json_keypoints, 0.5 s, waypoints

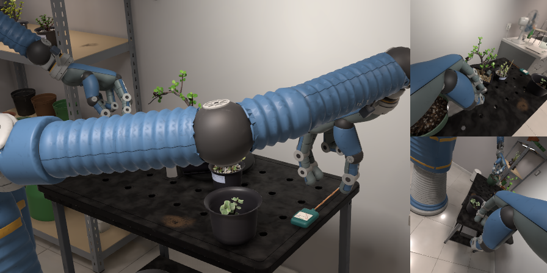R 560 -712 272, 0 0 -100, 12 99 0, 58, tips 26 33 198, 42 117 200, 11 117 199, -18 65 106. L 665 77 223, -18 -57 -80, -96 27 2, 10, tips 27 -57 197, 41 -94 199, 11 -91 199, -19 -69 91. Camera -595 -1310 949, 71 58 -40, 61 -79 -6
{"right": {"points": [560.4, -711.8, 392.2, 555.6, -750.9, 272.3, 565.3, -673.3, 272.1], "thumb": [26.3, 33.1, 198.1], "index": [42.1, 117.1, 199.9], "middle": [11.5, 117.2, 199.3], "ring": [-18.3, 64.6, 106.3]}, "left": {"points": [686.4, 145.3, 319.3, 651.0, 80.9, 223.3, 679.6, 72.8, 222.7], "thumb": [26.7, -57.0, 197.0], "index": [41.4, -93.6, 199.0], "middle": [10.6, -91.5, 198.9], "ring": [-18.5, -68.6, 90.7]}}

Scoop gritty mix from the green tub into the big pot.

{"right": {"points": [560.9, -711.4, 391.9, 556.1, -750.5, 272.1, 565.8, -673.2, 271.8], "thumb": [26.6, 33.6, 198.1], "index": [42.1, 116.3, 199.8], "middle": [11.4, 116.4, 199.2], "ring": [-18.2, 64.5, 106.0]}, "left": {"points": [731.5, 224.1, 326.1, 689.9, 143.3, 247.1, 708.3, 135.6, 247.7], "thumb": [29.5, -79.4, 189.4], "index": [39.8, -84.1, 195.6], "middle": [10.2, -81.3, 194.4], "ring": [-18.5, -67.8, 91.0]}}
